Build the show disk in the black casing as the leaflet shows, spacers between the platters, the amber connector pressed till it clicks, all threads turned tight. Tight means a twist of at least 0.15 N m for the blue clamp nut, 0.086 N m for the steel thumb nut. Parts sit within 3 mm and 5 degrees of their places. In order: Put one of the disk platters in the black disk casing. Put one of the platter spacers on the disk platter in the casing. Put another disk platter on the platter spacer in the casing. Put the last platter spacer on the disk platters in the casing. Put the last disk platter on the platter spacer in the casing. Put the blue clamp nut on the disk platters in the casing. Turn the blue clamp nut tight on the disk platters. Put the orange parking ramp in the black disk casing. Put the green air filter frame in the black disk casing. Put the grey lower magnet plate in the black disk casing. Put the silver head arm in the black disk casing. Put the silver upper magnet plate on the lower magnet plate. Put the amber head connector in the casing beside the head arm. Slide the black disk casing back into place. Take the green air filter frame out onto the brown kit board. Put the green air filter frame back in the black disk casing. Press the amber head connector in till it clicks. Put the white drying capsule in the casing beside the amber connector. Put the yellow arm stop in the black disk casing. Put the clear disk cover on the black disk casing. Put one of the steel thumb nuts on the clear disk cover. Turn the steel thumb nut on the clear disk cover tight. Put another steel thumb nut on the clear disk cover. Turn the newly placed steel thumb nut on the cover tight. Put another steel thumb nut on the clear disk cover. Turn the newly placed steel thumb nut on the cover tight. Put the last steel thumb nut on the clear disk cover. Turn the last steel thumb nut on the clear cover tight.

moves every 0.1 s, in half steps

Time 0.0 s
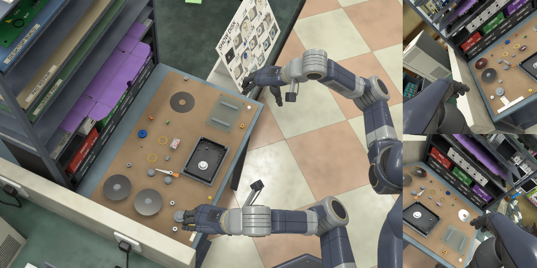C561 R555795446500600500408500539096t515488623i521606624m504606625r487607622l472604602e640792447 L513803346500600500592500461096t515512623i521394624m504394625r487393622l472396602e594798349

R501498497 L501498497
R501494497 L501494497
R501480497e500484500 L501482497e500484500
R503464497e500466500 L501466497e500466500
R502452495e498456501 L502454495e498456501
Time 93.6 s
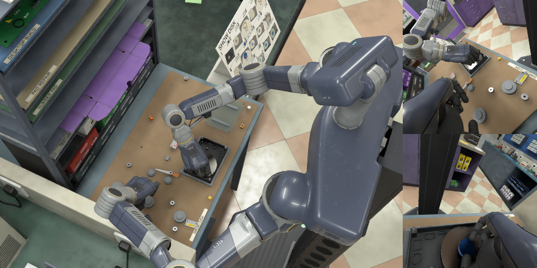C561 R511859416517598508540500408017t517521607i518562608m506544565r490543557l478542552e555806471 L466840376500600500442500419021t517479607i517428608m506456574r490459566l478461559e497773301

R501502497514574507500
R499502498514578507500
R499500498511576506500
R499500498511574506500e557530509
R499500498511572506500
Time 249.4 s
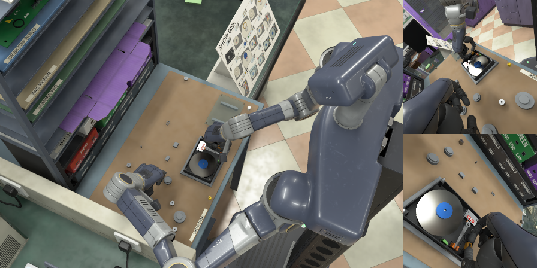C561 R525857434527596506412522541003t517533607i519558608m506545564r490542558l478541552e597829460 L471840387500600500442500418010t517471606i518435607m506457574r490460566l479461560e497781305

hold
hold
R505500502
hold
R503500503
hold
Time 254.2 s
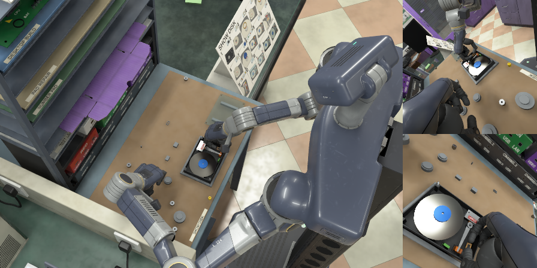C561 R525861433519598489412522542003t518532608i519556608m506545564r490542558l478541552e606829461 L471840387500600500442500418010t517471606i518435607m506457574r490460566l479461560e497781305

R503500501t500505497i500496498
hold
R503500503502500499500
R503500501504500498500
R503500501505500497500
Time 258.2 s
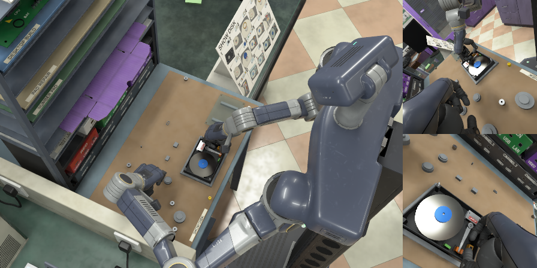C561 R524861433519598489412522542007t518531606i518563609m506544571r490541563l478540555e606830460 L471840387500600500442500418010t517471606i518435607m506457574r490460566l479461560e497781305

Rr500500502
Rm500500501r500500502l500500502
R503496501m500500501
R504488500r500499501l500500502
R504478498r500499501
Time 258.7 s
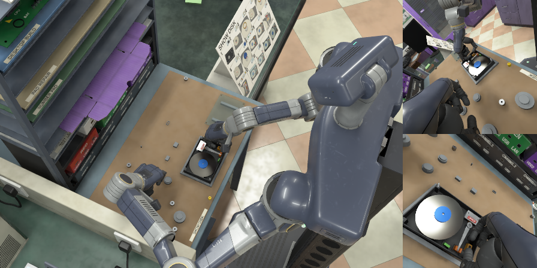C561 R525859433519598489412522543007t518531606i518563608m506543574r490541566l478539558e606830460 L471840387500600500442500418010t517471606i518435607m506457574r490460566l479461560e497781305

R502468499
R503464501l501500501
R503464501
R502472499e485502491
hold
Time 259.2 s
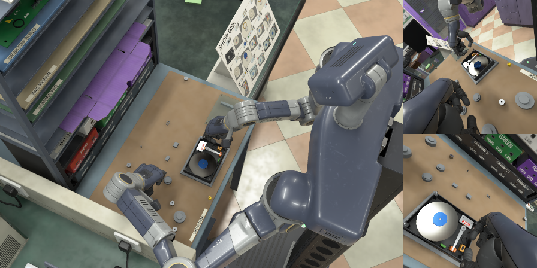C561 R525850433518598489412522542007t518531606i518563608m506543574r490540566l479539559e602831456 L471840387500600500442500418010t517471606i518435607m506457574r490460566l479461560e497781305

R503498501
hold
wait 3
R503500503
hold
hold
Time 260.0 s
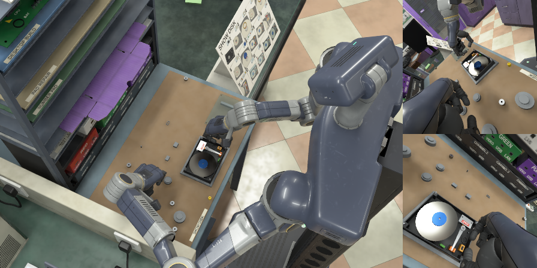C561 R525851433519598489412522542007t518531606i518563608m506543574r490540566l479539559e603831456 L471840387500600500442500418010t517471606i518435607m506457574r490460566l479461560e497781305

hold
Rt503502501i500503502m500500501
Rt523513502i497522510m499501514r500500505l500500501
Rt541530496i501552507m497530546r498507532l499500516
Rt543546483i504565494m497582544r494547553l493521540
Rt524553470i509552484m499601515r490592534l483564537
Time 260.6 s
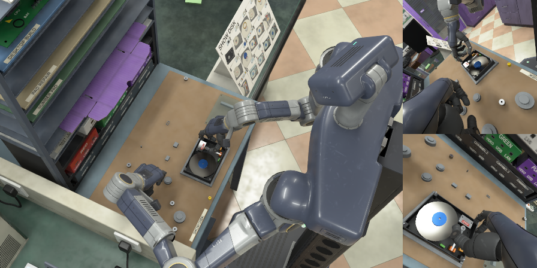C561 R525851433519598489412522542027t564566600i519622613m503595627r485562613l477547590e603831456 L471840387500600500442500418010t517471606i518435607m506457574r490460566l479461560e497781305

Rt497548468i508527485m501577486r491594501l480578512
Rt491528479i506510492r499556482l487558490
Rt495510491i501500501m501522485l497522487
Rt499492506i495478517m500491503r502493504l500503497
Rt494477514i491445527m499435513r503457517l502481510
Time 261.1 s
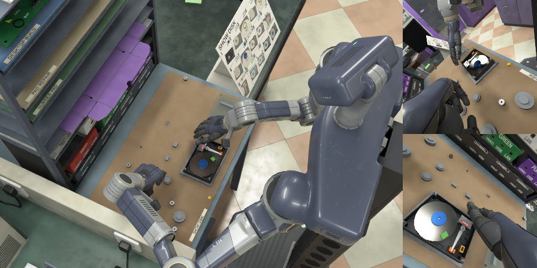C561 R525851433519598489412522543022t561601575i524634607m504642612r481637605l460616591e603831456 L471840387500600500442500418010t517471606i518435607m506457574r490460566l479461560e497781306

Rt482464514i492422520m501405483r507414498l511440507
Rt469457503i497432506m502421458r508415462l516426479
Rt471465494i501460497m503457456r505448451l514445461
Rt480476493m501491478r502485467l508480466
Rt490490497i500496499l504498486
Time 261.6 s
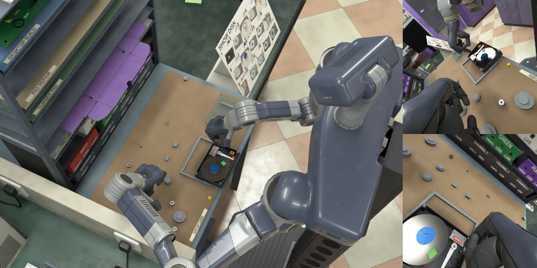C561 R525850433518598489412521542000t525546582i517551626m506544579r490540572l477538565e603831456 L472840387500600500442500418010t517471606i518435607m506457574r490460566l479461560e497781305

Rt495498498m500500495r500499494l501500494
R503502503502492504500t498499499i500498499r500500495l500500495
R505500502505480511500r500501496
R507496501507470519500t499499499
R510498502508460523500i500499500
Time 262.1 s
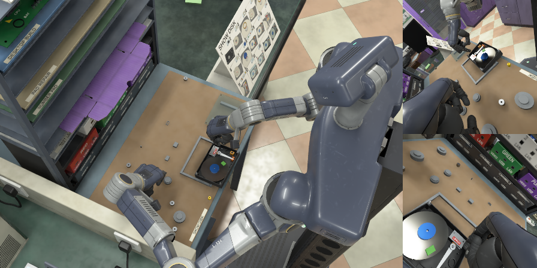C561 R525850434510599496404511527000t521545581i517548624m506544575r490540566l478538560e608829460 L471840387500600500442500418010t517471606i518435607m506457574r490460566l479461560e497781305

R513506505507462521500i500500501
R511510504505472515500i500499500
R506506499502482510500
R504502498
Ri500501500
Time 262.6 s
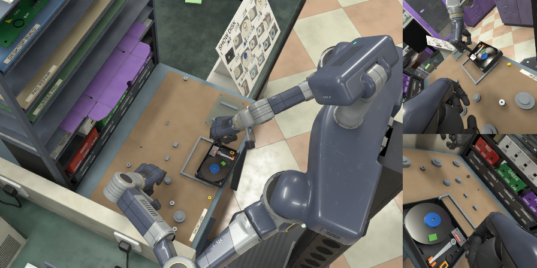C561 R526852434500600500400500508000t521544581i517547624m506544575r490540566l478538560e614821477 L471840387500600500442500418010t517471606i518435607m506457574r490460566l479461560e497781306

hold
hold
R503512501
R502524499i500502501
R501522502
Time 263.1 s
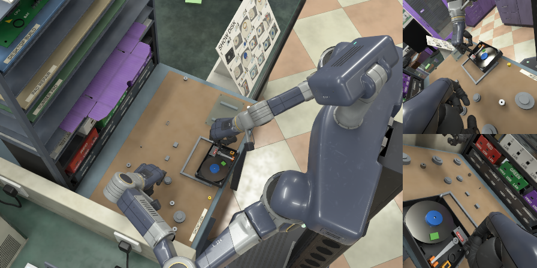C561 R526855434500600500400500508000t521544581i518546624m506544575r490540566l478538560e614820478 L471840387500600500442500418010t517471606i518435607m506457574r490460566l479461560e497781306

R503514501
R504510500
R504512500i499501500
R506516499499500498500
R506518499i499502501
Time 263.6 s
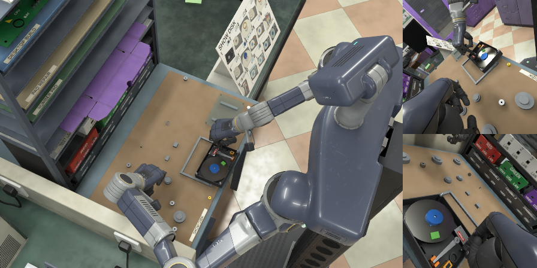C561 R526856435499600500400499509000t521544581i518546624m506544575r490540566l478538560e615819479 L471840387500600500442500418010t517471606i518435607m506457574r490460566l479461560e497781306

R507522501
R509526500
R512530501i499504501
R512532501
R512534501
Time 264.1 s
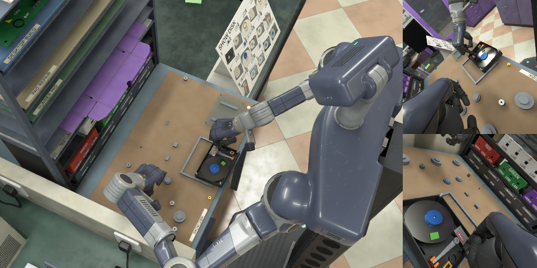C561 R526856435497600499400497509000t521544581i518546624m506544575r490540566l478538560e616819480 L472840387500600500442500418010t517471606i518435607m506457574r490460566l479461560e497781306

R512532501i499505502
R509524500i499506502
R506514499i499505502
R504504500
R502494499
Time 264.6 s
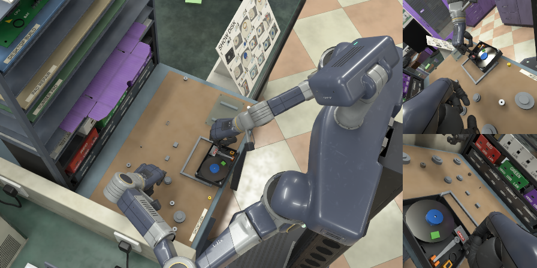C561 R526856435500600500400500509000t521544581i517548625m506544575r490540566l478538560e615820479 L471840387500600500442500418010t517471606i518435607m506457574r490460566l479461560e497782306

R502482499
R502474499
R502480499i500499500
Ri500497499
hold
hold
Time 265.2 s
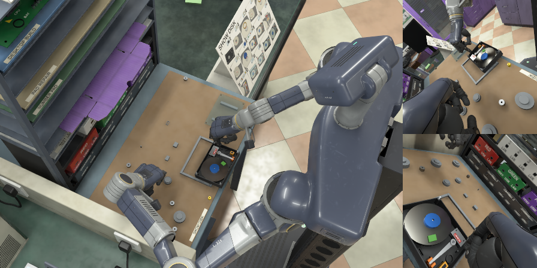C561 R526852434500600500400500509000t521544581i517548625m506544575r490540566l478538560e614821478 L471840387500600500442500418010t517471606i518435607m506457574r490460566l479461560e497781305

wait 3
R501498497
hold
R502500499
hold
R503502501
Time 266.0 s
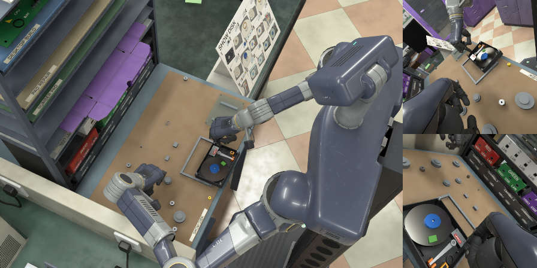C561 R526852434500600500400500509000t521544581i517548625m506544575r490540566l478538560e613821478 L471840387500600500442500418010t517471606i518435607m506457574r490460566l479461560e497781305

R503512501e507500497
R503524501
R502520499
R502512499
R503510501
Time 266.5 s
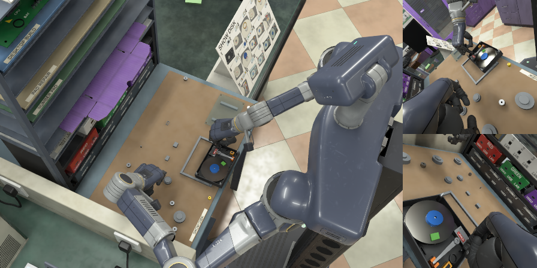C561 R526856434500600500400500509000t521544581i517547624m506544575r490540566l478538560e615820478 L471840387500600500442500418010t517471606i518435607m506457574r490460566l479461560e497781306

R504512500
R506514499i500501500
R509518500
R509520500i500501500
R509524500
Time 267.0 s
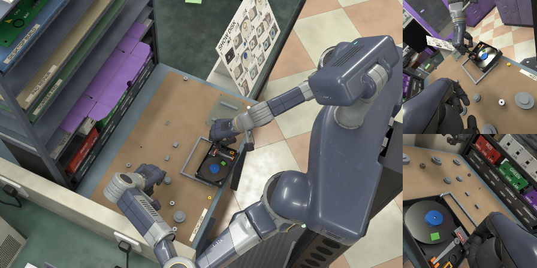C561 R525856434498600500400498509000t521544581i517547624m506544575r490540566l478538560e615820479 L471840387500600500442500418010t517471606i518435607m506457574r490460566l479461560e497781306

R510528502
R512530501i500501501
R513534500
R514538502
Ri499503501
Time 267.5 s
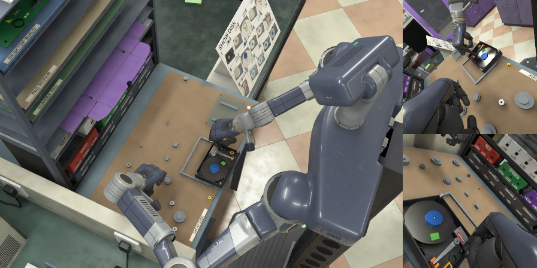C561 R525856434497600499400497509000t521544581i518545624m506544575r490540566l478538560e616819479 L472840387500600500442500418010t517471606i518435607m506457574r490460566l479461560e497781306

R512536501i499504501
R509528500
R506518499
R504506500i499504501
R504494498
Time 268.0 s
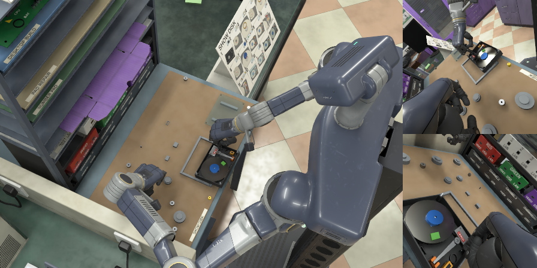C561 R526856434499600499400499509000t521544580i517546624m506544575r490540566l478538560e615820479 L471840387500600500442500418010t517471606i518435607m506457574r490460566l479461560e497782306

R504482498i499505501
R504472500i499504501
R503478501i500502501
hold
hold
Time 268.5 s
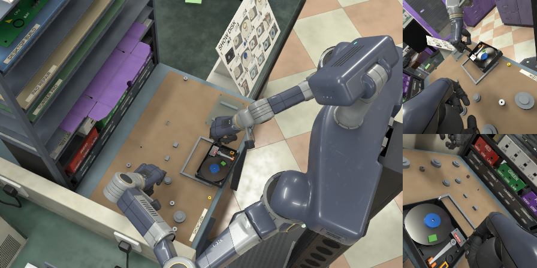C561 R526852434500600500400500509000t521544581i517548625m506544575r490540566l478538560e614821478 L471840387500600500442500418010t517471606i518435607m506457574r490460566l479461560e497781305

Ri499500500
R502502499i500499500
R504514498
R505524496
R503522497
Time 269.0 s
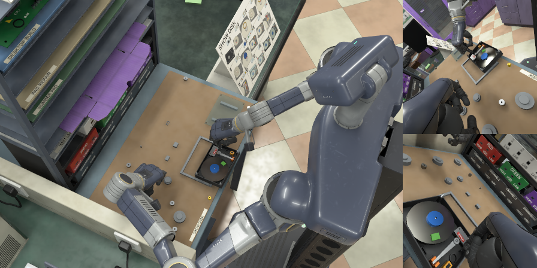C561 R526855434500600500400500509000t521544581i517548624m506544575r490540566l478538560e614820478 L471840387500600500442500418010t517471606i518435607m506457574r490460566l479461560e497781306

R502514499
R503510501
R503508503
R505510502
R505512502
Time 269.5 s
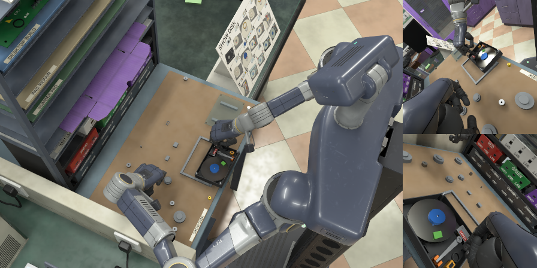C561 R526857434500600500400500509000t521544581i518546624m506544575r490540566l478538560e615819479 L471840387500600500442500418010t517471606i518435607m506457574r490460566l479461560e497781306

R505516502
R505518502i499502501
R508522503i499504501
R510524502
R511528504
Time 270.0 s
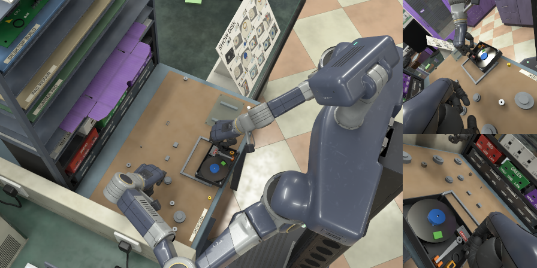C561 R526858434498600499400498509000t521544580i518544623m506544575r490540566l478538560e615819479 L471840387500600500442500418010t517471606i518435607m506457574r490460566l479461560e497781306

R511530504
R512532503
R511530504i499506502e506502499
R510520502e502504495
R507510501i499507502e497504495
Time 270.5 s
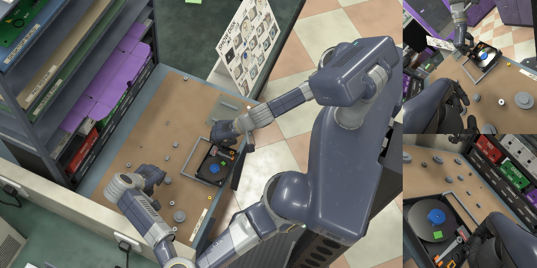C561 R526857434499600499400499509000t521544580i518545624m506544575r490540566l478538560e616819479 L471840387500600500442500418010t517471606i518435607m506457574r490460566l479461560e497781306

R503500501i498507502e496506495
R500488500i498508502
R499476503i498508502
R502470504i498508502
R503480501i499503501
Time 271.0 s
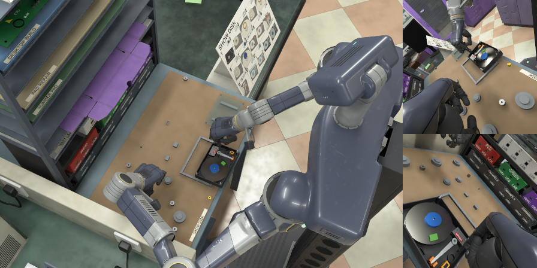C561 R526853434500600500400500509000t521544581i517551625m506544575r490540566l478538560e614821477 L471840387500600500442500418010t517471606i518435607m506457574r490460566l479461560e497781306

R502492499i500499500
Ri500497499
hold
hold
Re489486523
Re473470547
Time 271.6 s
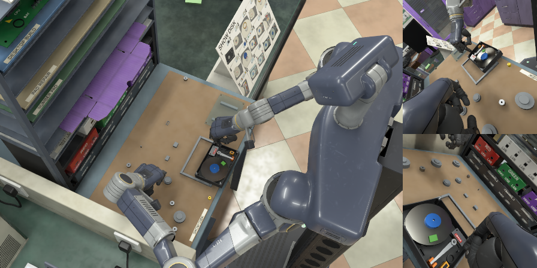C561 R526852434500600500400500509000t521544581i517548625m506544575r490540566l478538560e613820479 L471840387500600500442500418010t517471606i518435607m506457574r490460566l479461560e497781306

Re464462556
Re462460555
Re458456552
Re459456545
hold
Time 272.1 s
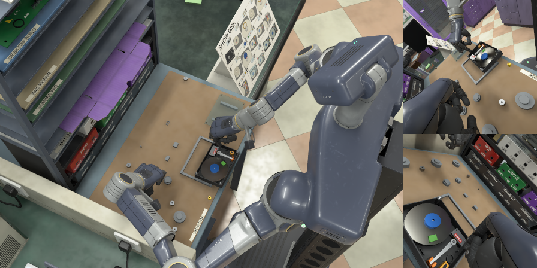C561 R526852434500600500400500509000t521544581i517548625m506544575r490540566l478538560e602808493 L471840387500600500442500418010t517471606i518435607m506457574r490460566l479461560e497781306

hold
hold
R502480499e492494506
R500462496500502500500e478498501
R493458479498514496500
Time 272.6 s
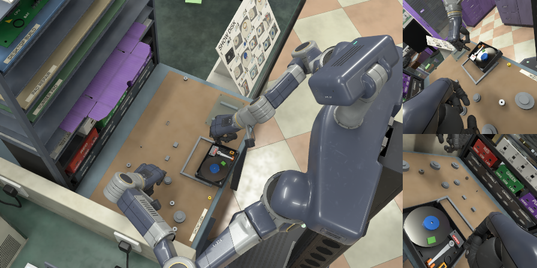C561 R526848434500600500400500509000t521544581i517548625m506544575r490540566l478538560e600807494 L471840387500600500442500418010t517471606i518435607m506457574r490460566l479461560e497781305

R485464458498528490500
R481474445497536488500
R482484442496538486500e421554400
R487490449497534488500
R492494459498526490500
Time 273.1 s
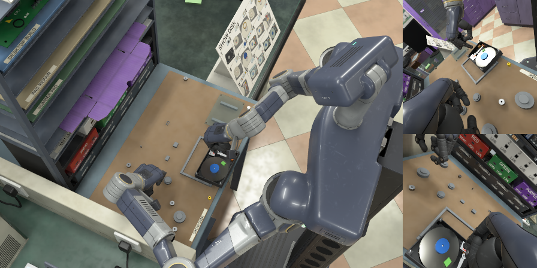C561 R521842422510599495407511536000t521544581i517548625m506544575r490540566l478538560e580821473 L471840387500600500442500418010t517471606i518435607m506457574r490460566l479461560e497781305

R496494478500516496500
hold
hold
R503500501
hold
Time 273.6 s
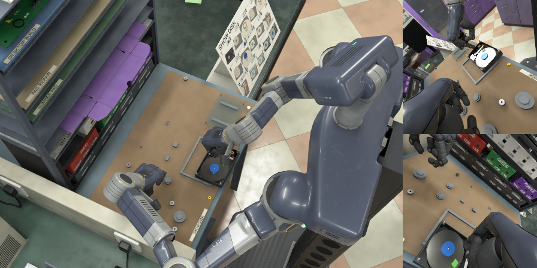C561 R521841418512599494412514545000t521544581i517548625m506544575r490540566l478538560e575821469 L471840387500600500442500418010t517471606i518435607m506457574r490460566l479461560e497781305

Rt499500504i499507502m500500501
Rt497492526i498532504m500504513r500500509l500500503
Rt496468540i500559496m498532536r498514534l500502520
Rt496437531i503569483m498565537r497556547l496529543
Rt495430504i506551479m499578518r496585529l491569534
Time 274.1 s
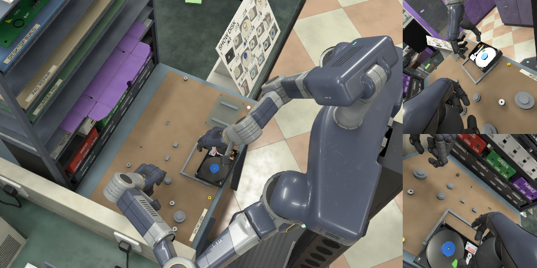C561 R520841417512599494412513545084t516501623i517614619m503587616r487570612l475550595e575821469 L471840387500600500442500418010t517471606i518435607m506457574r490460566l479461560e497781305

Ri505525485m500554500r499570506l492583503
Rt498476486i503509493m500524494r501536492l493559482
Rt501492493m500510495r501515492l500524482
Rt501496496m500506497l501506493
R503500501t501501501i500496503m500499502r500499502l504496504
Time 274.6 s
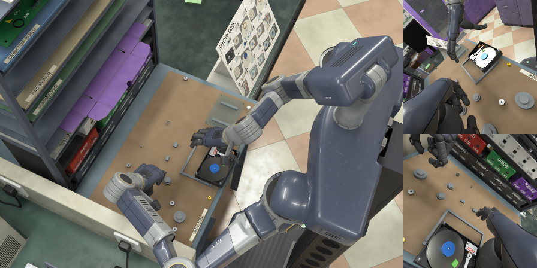C561 R520841417512599494412513545096t515464607i521629608m504630608r487630605l469624585e575821469 L471840387500600500442500418010t517471606i518435607m506457574r490460566l479461560e497781305

R504506500t500510508i500487510m500489509r500489509l503489511
R504512500t500512510m500488510r500488510l502490510
R504516500t500512508i500489508m500489508r500490508l501496503
R504516500i500495503m500495503r500495503l500497502
R504516500t500500501i500499500m500500499r500497502
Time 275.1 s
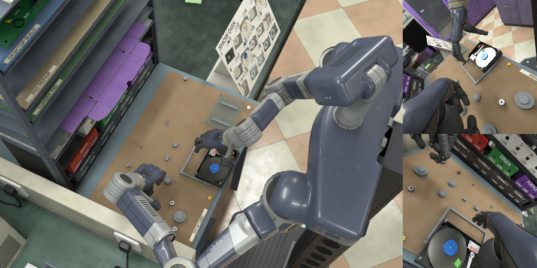C561 R521845417512599494412514545096t515478618i521615619m504616619r487616616l472613595e578822469 L471840387500600500442500418010t517471606i518435607m506457574r490460566l479461560e497781305

R504516498t500497498i500498501m500499500
R504516500t500498498i500499501m500499501
R506518499t500503500i500499501m500498502
R506516499i500501500m500501500
R504514500t500500501i500501500m500500501
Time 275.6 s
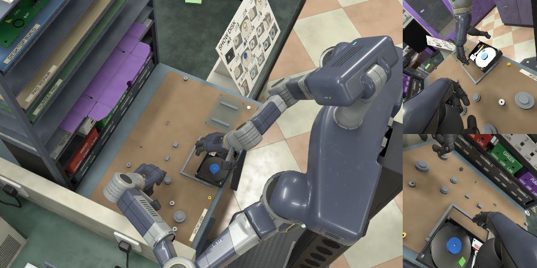C561 R522850417512599494412513545096t515479618i521615619m504616620r487615617l472612596e581823468 L471840387500600500442500418010t517471606i518435607m506457574r490460566l479461560e497781305

R502508499t500500501i499500500
Rt500504502i500496501m500497501
R503500501t500501500i500499500m500499500
hold
R504500500
R504506500
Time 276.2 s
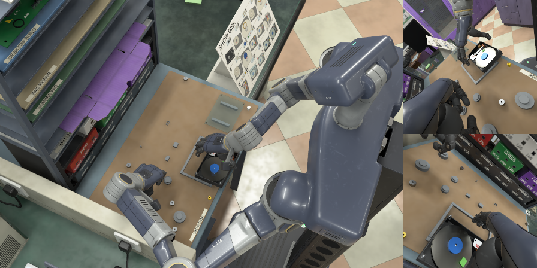C561 R522851417512599494412513545096t515479618i521614619m504614621r487615617l472612596e582823468 L471840387500600500442500418010t517471606i518435607m506457574r490460566l479461560e497781305

R504514500499500498500
R504518500
R505518497
R506518499
R506516499
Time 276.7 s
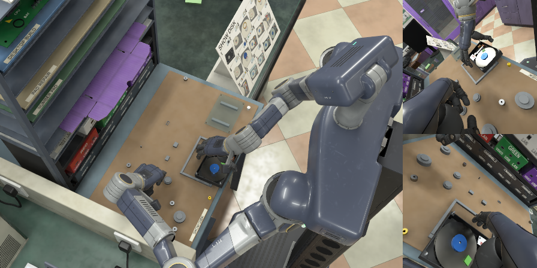C561 R522855416513599494412514545096t515479618i521614619m504614621r487615617l472612596e585824468 L471840387500600500442500418010t517471606i518435607m506457574r490460566l479461560e497781305

R504510500e503498505
hold
R503500501
Rt500503502i500499501m500497502r500496502l500495504
Rt500504503i500497502m500495503r500494503l500494505
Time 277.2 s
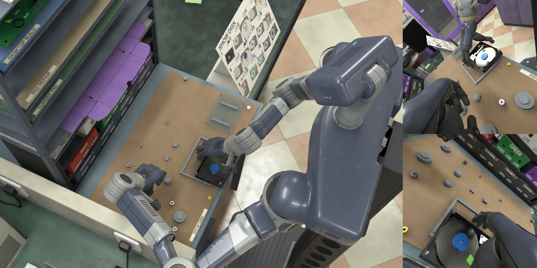C561 R523857416513599494412514545096t515479618i521614619m504614621r487614618l472611597e585824469 L471840387500600500442500418010t517471606i518435607m506457574r490460566l479461560e497781305

Ri500496503
Rt500505503i500496503m500495503r500495503l500495503
Rt500506503i500495503m500495502r500496502l500495503
Rt500507503i500493503m500495502r500496501
Rt500506502i500493502m500495500r500495500l500499501
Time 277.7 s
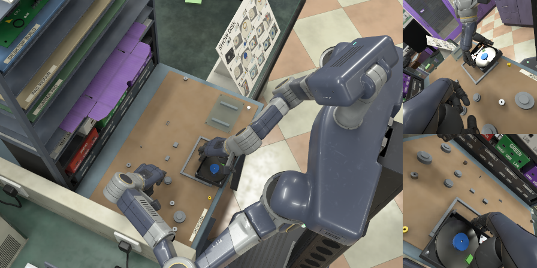C561 R523857416513599494412514545096t515487623i521608623m504606625r487606622l471603603e585824469 L471840387500600500442500418010t517471606i518435607m506457574r490460566l479461560e497781305

Rt500505501i500498500m500495500r500495500
Rt500502501m500500501r500496500l501499501
Rt500511503i500496502m500498501r500498501l501497501
Rt500523504i500490503m500494501r500496501
Rt501533504i500484504m500491500r500495501
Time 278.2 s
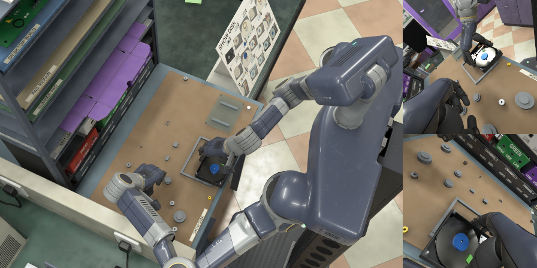C561 R523857416513599494412514545096t515490624i521607624m504604626r487604621l472600604e585824469 L471840387500600500442500418010t517471606i518435607m506457574r490460566l479461560e497781305

Rt501531504
Rt501532504i499481505m500490501l500499501
hold
Ri499483504r501495501
hold
R504502500500502500500
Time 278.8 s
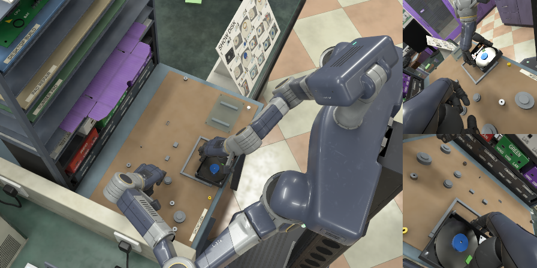C561 R522856417512599494412514545096t515489623i521605624m504602626r488603621l472599605e585824469 L471840387500600500442500418010t517471606i518435607m506457574r490460566l479461560e497781305

R504500500501502502500
R504498500502500504500
R504498498503500505500
R504496498503500505500
R504494500503498505500
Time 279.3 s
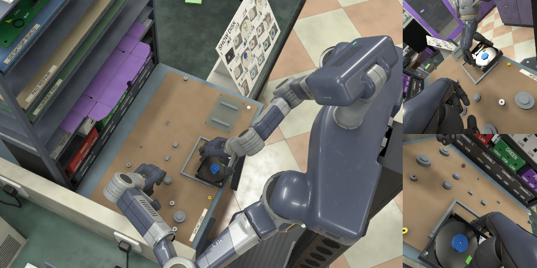C561 R523856416508600495411510545096t515489623i521604625m504602626r488602622l472599605e586824469 L471840387500600500442500418010t517471606i518435607m506457574r490460566l479461560e497781305

R504494500503498505500
R503494501
hold
hold
hold
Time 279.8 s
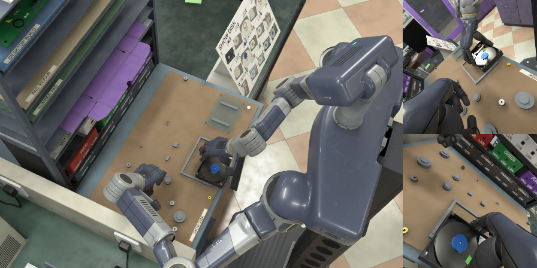C561 R523856416507600496411508545096t515489623i521603625m504602626r488602622l472599605e586824469 L471840387500600500442500418010t517471606i518435607m506457574r490460566l479461560e497781305

R503496501502500504500t500534504i500486503m500493500r499496501
R501494502503498505500
R501492502501498506500
R500492504501500506500
R496494506503500505500
